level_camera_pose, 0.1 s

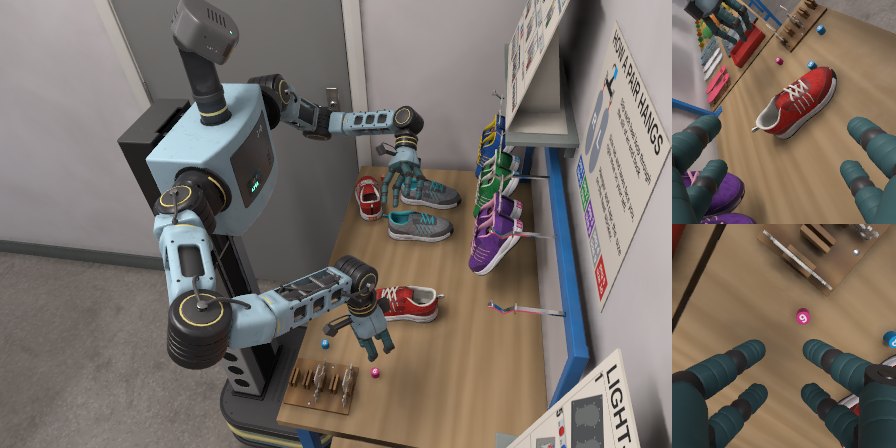R -21 904 587, 11 99 -4, -40 8 91, 25, tips 19 -20 131, 19 21 131, -19 21 131, -19 -21 131. L 78 831 989, -19 54 -82, -54 64 54, 88, tips 18 52 131, 19 -52 131, -19 -52 131, -19 52 131. Base. Camera 1835, -8 67 73, 99 12 0
R495726397511599496460508591025t500500500i500500500m500500500r500500500 L520708497481554418446564554088t500500500i500500500m500500500r500500500 B500500500

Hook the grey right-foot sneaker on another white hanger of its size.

R492726397510599496449508586025m500501500 L521710500484560422423542548088r500501500
